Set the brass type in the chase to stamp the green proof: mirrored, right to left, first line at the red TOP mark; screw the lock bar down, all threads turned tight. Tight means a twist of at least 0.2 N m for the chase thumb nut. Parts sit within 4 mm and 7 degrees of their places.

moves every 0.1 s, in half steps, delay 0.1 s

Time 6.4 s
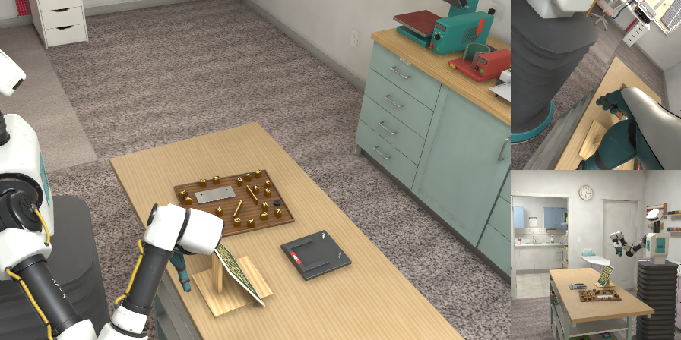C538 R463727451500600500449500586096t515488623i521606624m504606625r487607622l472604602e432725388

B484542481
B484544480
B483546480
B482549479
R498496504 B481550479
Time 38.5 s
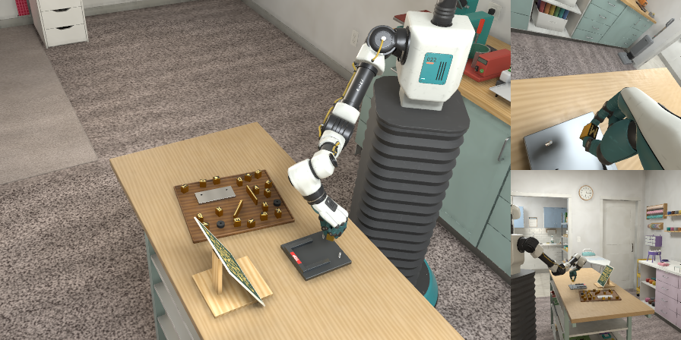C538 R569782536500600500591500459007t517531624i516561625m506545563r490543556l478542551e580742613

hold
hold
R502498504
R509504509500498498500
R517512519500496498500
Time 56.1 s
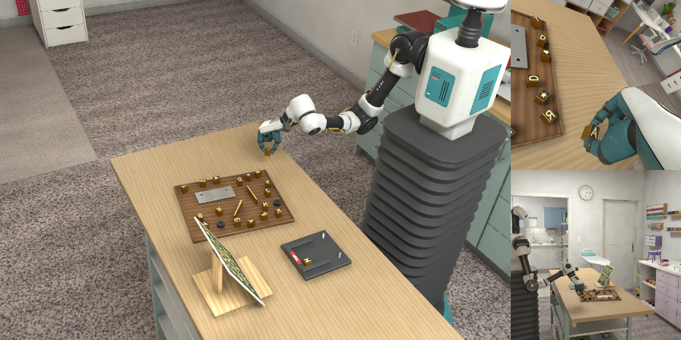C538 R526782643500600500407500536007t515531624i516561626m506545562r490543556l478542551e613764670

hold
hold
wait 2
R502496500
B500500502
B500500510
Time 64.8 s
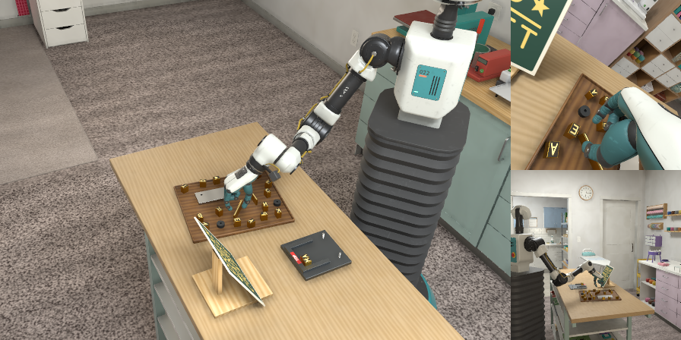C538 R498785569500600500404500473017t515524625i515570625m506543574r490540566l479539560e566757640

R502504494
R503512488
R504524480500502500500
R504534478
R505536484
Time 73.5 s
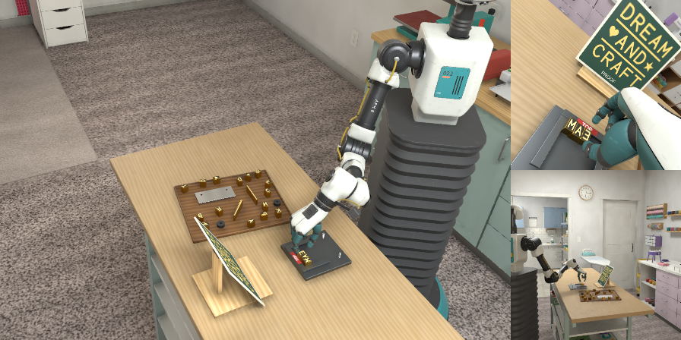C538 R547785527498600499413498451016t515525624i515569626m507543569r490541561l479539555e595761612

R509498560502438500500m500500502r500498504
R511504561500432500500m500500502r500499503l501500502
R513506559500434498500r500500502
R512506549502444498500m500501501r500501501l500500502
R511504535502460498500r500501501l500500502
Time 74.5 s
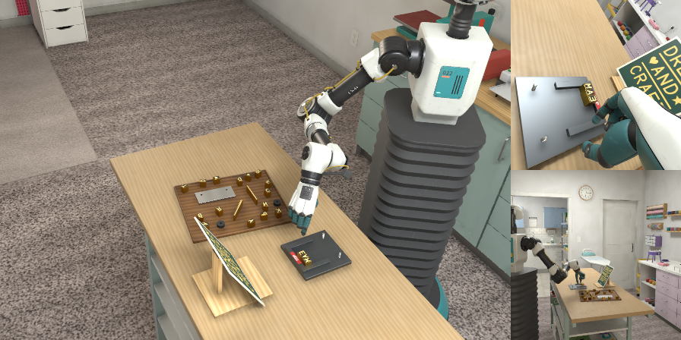C538 R551785546500600500466500406017t515524624i515569626m506544574r490540566l479539559e566748648

hold
hold
R502500498
R500500498
hold
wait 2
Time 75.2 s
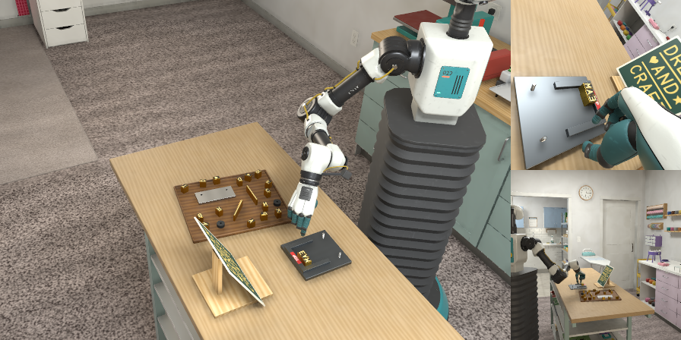C538 R550786545500600500466500406017t515524624i515569626m506544574r490540566l479539559e566748648

B498499497
B493495490
B486491479
B479486468
B472482458
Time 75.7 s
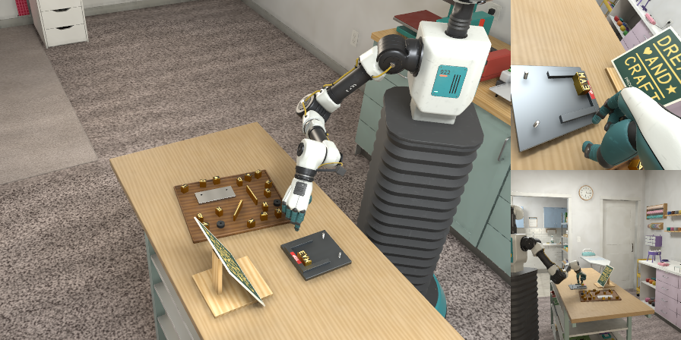C538 R544786554500600500462500407017t515524624i515569626m506544574r490540566l479539559e564747654

B467479451
B464478447
B464478446
B465478447
B467479451
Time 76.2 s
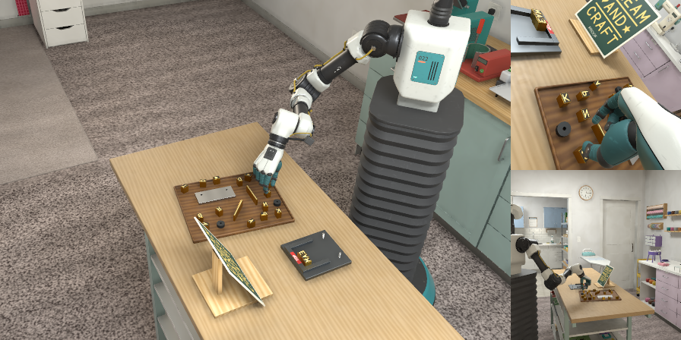C538 R523786599500600500446500416017t515524624i515569626m506544574r490540566l479539559e562747691

B471481457
B477485465
B484490475
B492495487
hold
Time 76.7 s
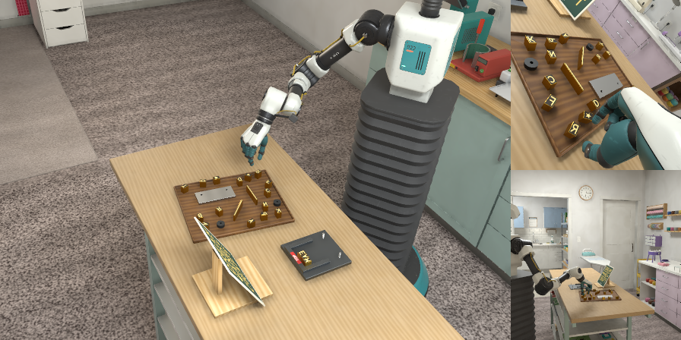C538 R514785632500600499435499424017t515524624i515569626m506544574r490540566l479539559e565748720

hold
hold
hold
hold
hold
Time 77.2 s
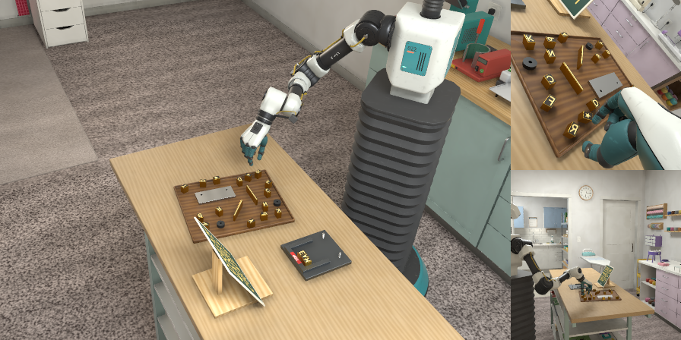C538 R514786631500600500435500424017t515524624i515569626m506544574r490540566l479539559e565748722

hold
hold
hold
hold
R506504494
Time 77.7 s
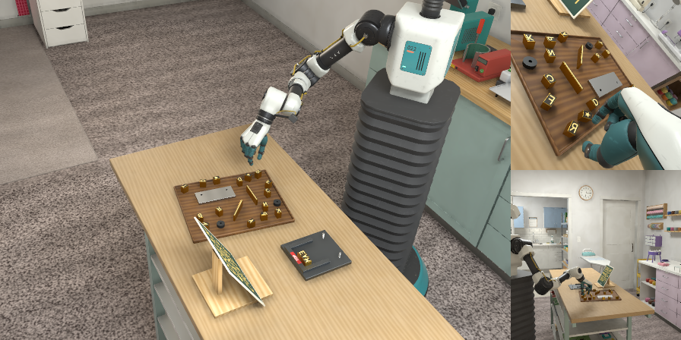C538 R514786631500600500435500424017t515524624i515569626m506544574r490540566l479539559e565748722

R509512487
R514524477
R518532473500498500500
R516536479
R509532489
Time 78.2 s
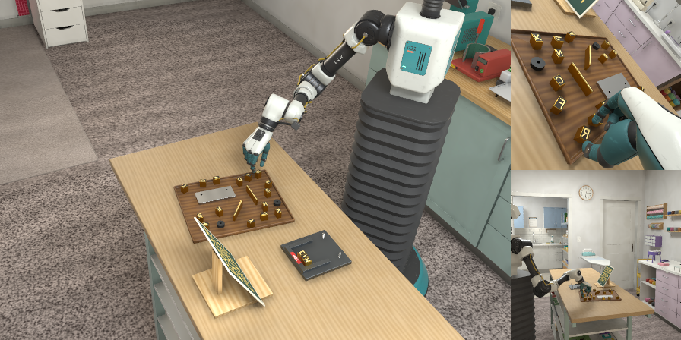C538 R517791627500600500436500423017t515524624i515569626m506544574r490540566l479539559e571755715

R504522496
R502514500
hold
R502500500
hold
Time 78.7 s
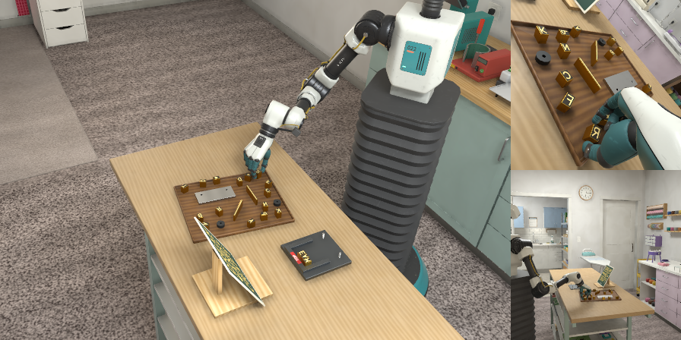C538 R517796626500600500436500423017t515524624i515569626m506544574r490540566l479539559e575758712

Rt501505500i500494500
hold
Rt500505500i500494500
Rt500504500i500493500
Rt500499500
Rt501509498i502489497m500500499r500500499l500500499
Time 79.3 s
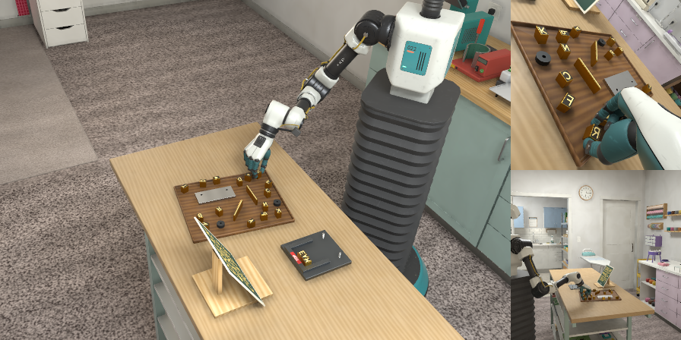C538 R517796626500600500436500423009t515529625i515563626m506544574r490540566l479539559e575758712

Rt502520493i504480492m500500497r500500497l500500497
Rt503530488i505474487l501500497
Ri504475488m500500497r500500497
Rt503529489i504473488m500500497r500500497l501501498
Rm500500497l501501498
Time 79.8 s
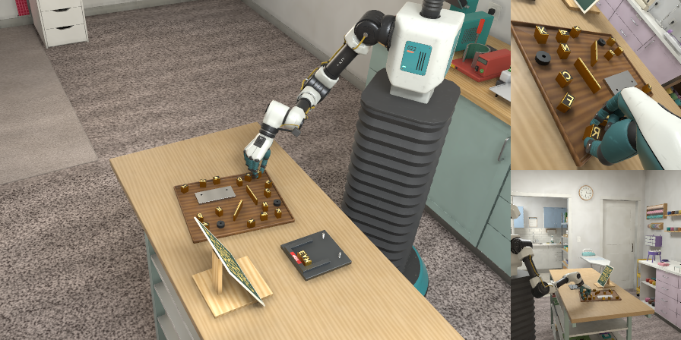C538 R517796626500600500436500423007t515531624i516561625m507544571r490540563l479539557e575758712

Rt504528489m500500497r500500497l500500498
Rm500500497r500500497l500500498
hold
R502486500m500500497r500501497l500501498
R502470498
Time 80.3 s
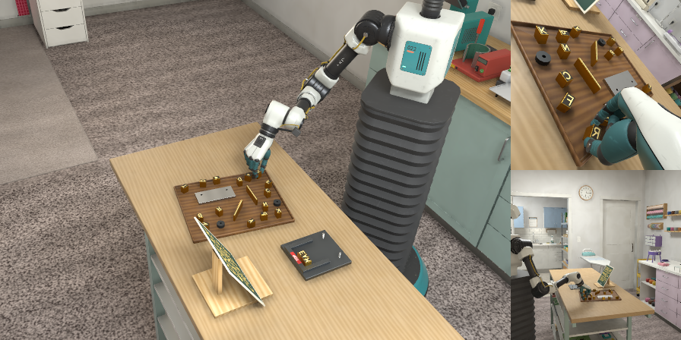C538 R517796626500600500436500423007t515530624i515561626m507544567r491540559l479540553e575758712

R500448496500502500500m500500497l500501498
R499434488500508500500m500501498r499501499
R493440464500522500500
R489456435500540500500
R485478407502556500500r500501499l500501500
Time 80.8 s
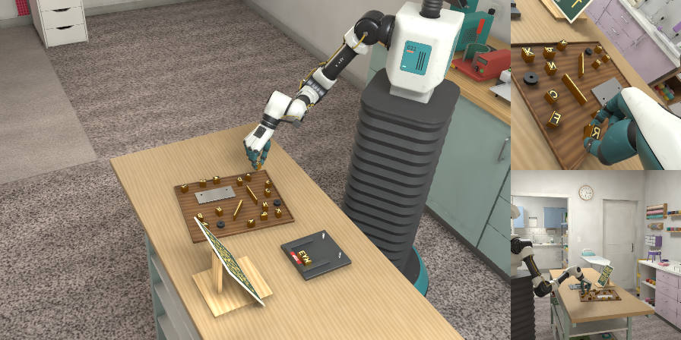C538 R516784622500600499428499431007t515530624i515561626m507545563r490542557l478541551e572757708

R485490387502566500500
R485496383502568500500
R486496389502566500500
R490496417500550502500
R496494444500534502500
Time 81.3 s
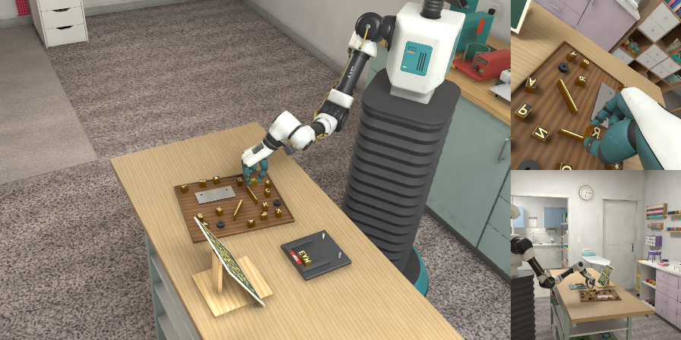C538 R511782595501600500402501480007t515531624i515561626m507545563r490542556l478542551e584758663

R500496476500516502500
R501494492500506502500
hold
hold
hold
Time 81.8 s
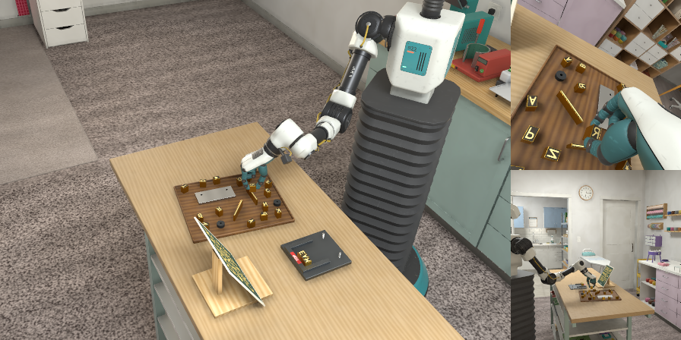C538 R510782590500600500400500491007t515530624i515561626m507545563r490542556l478542551e585753652

hold
hold
R504496502
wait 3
B501500504
R502496502 B503500516
B506499533
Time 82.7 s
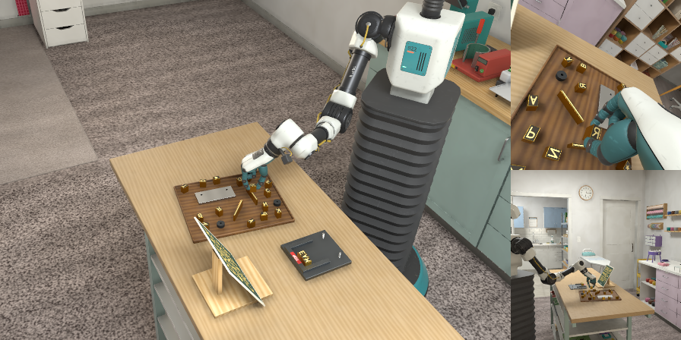C538 R511782589500600500400500490007t515531624i515561626m507545563r490542556l478542551e586753652

B509499549
B512499560
B513499567
B513499568
B512500563
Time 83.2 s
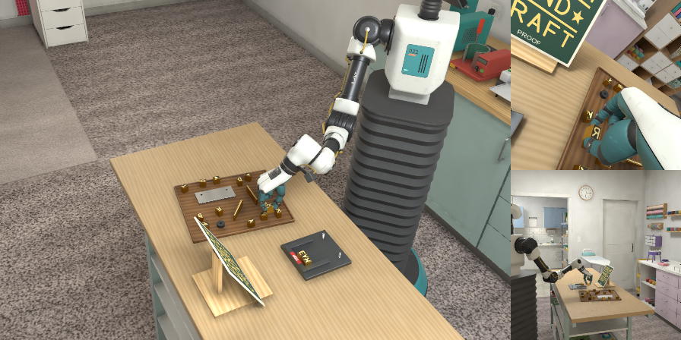C538 R526782561500600500404500473007t515531624i515561626m507545563r490542556l478542551e588753636

B510500553
B507499539
B504499522
hold
hold
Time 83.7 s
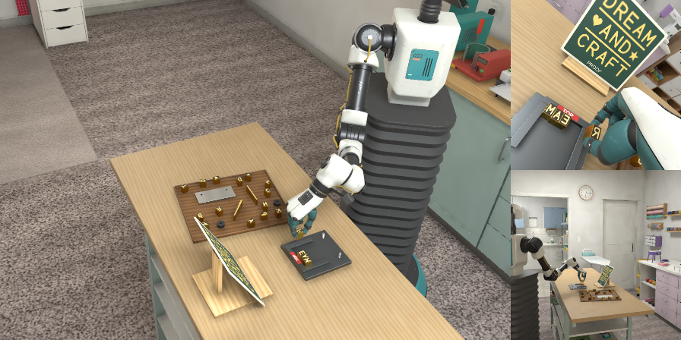C538 R545782536500600500410500457007t515530624i515561626m507545563r490542556l478542551e593753621

hold
hold
hold
R503504488
R502514478498500502500
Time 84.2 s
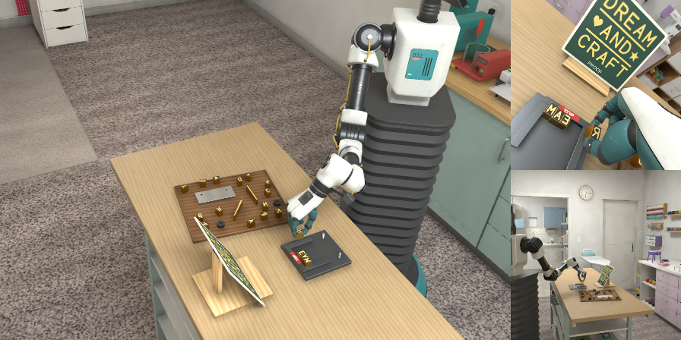C538 R545782536500600500410500457007t515531624i515561626m507545563r490542556l478542551e593753621

R502522474
R502526480
R503530490498500502500
R502534498
R502528500
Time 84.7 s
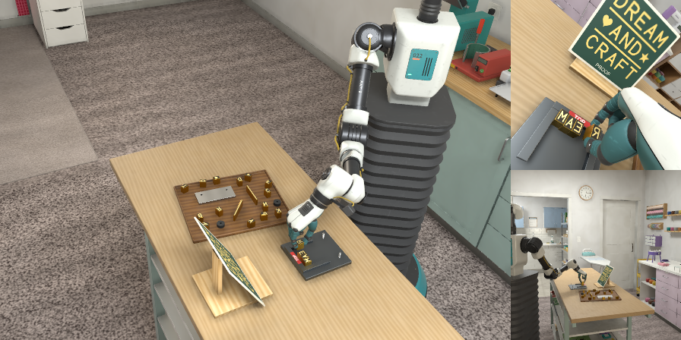C538 R545789531499600499410498457007t515531624i515561626m507545563r490542556l478542551e594751618

R500514496
R499504492
R501500490t505528489r500501500
R503500492
R506500494
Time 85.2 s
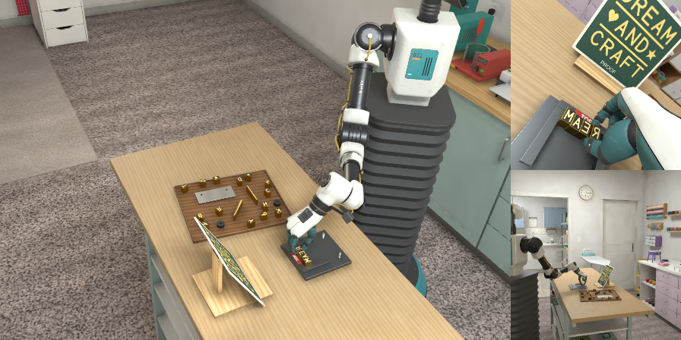C538 R544793529498600499410498457008t515530624i515561626m507545563r490543556l478542551e594750617

hold
hold
Rt504522493i504479492
Rt501508498i501493498
Rt500499500i500501500
Rt500497500i499503500
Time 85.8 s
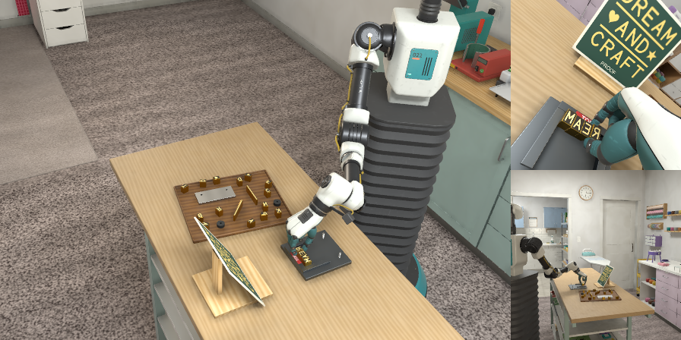C538 R544793529498600499410498457008t515530624i516561626m507545563r490543556l478542551e594749616

Rt501496500i500505500
Rt501496500i499507500m500498503r500498503l501498502
Rt501497500m500499503r500499503l500499503
Rt501500500i499506500m500499508r500498507l501498505
R502498504t500502500i500505500r500500504l500499503
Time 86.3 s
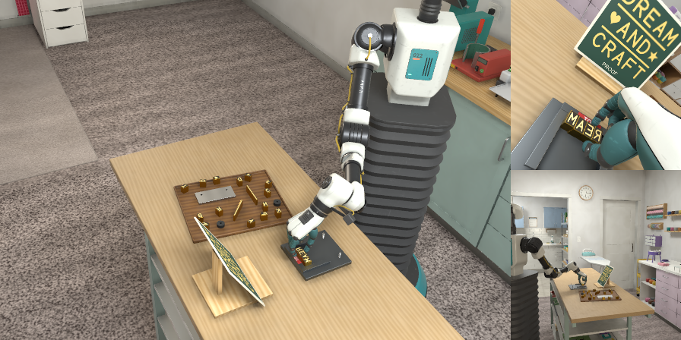C538 R545793528498600499410498457016t515524624i515566625m507544565r490542558l478541553e594749616

R502488504t500502500m499500504r500499503
R502474504502502500500t500499500i500504500m499500502r500500502l500500502
R504454506500506500500i500501500m500500502
R511442511500514500500i500499500m500500502r500500502
R522454526500530500500i500497500m500500502r500500502l500500502
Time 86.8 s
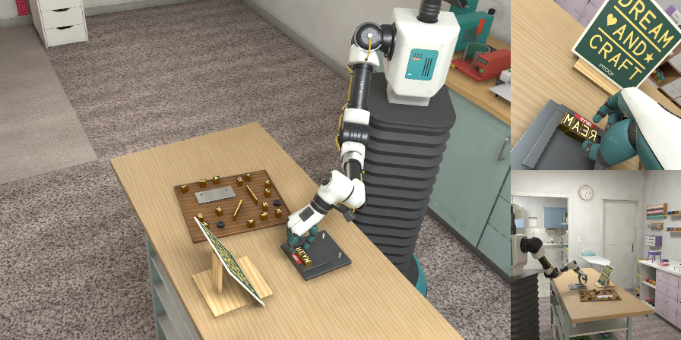C538 R545789529498600499409498458018t515525624i515572625m506543572r490541564l478540557e595749616

R533474540500548500500m500500502
R542494553502562498500r500499501
R544502557502570498500r500499501
R545506559502572498500
R540506555502566498500
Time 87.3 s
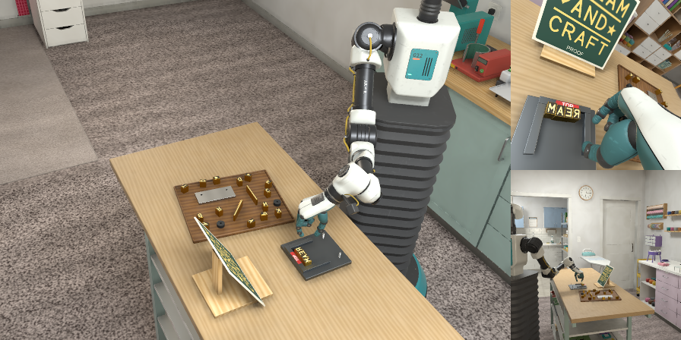C538 R553784539499600500400499500017t515524624i515569625m506543574r490540566l478540559e602749615

R531504542502552500500
R522502528500534500500
R513500515500516500500
hold
hold
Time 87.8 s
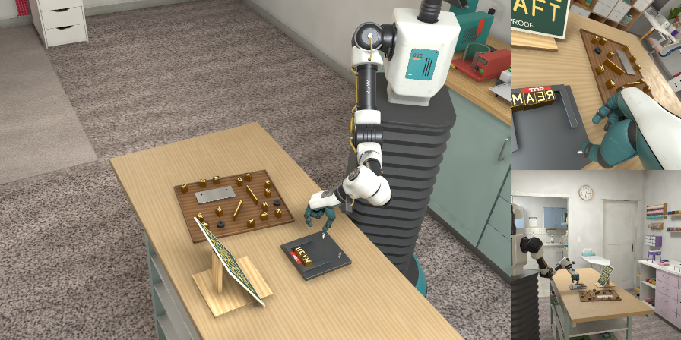C538 R560785548500600500408500538017t515524624i515569625m506543574r490540566l478540559e606749615

hold
B501500498
B502502490
B505504478
R502496500500502500500 B508506466
B511507456
